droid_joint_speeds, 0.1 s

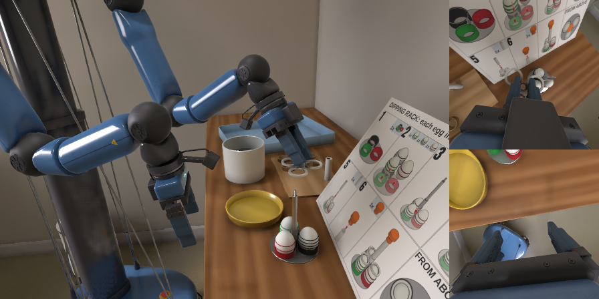R joints -22 18 94 5 -102 160, 533 -13 97, 13 14 -98, 69 -73 -1, 94. L joints 2 19 101 3 -85 -4, 655 229 180, 58 -2 -82, -5 -100 0, 18. Torso joints 751. Base. Camera 934 -320 463, -63 67 -39, 75 66 -7

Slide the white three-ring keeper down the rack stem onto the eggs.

[0.00, 0.00, 0.00, 0.00, 0.00, 0.00, 0.00, -0.04, 0.19, -0.17, 0.43, -0.07, -0.52, 0.85, 0.000, 0.000, 0.000, 0.00]
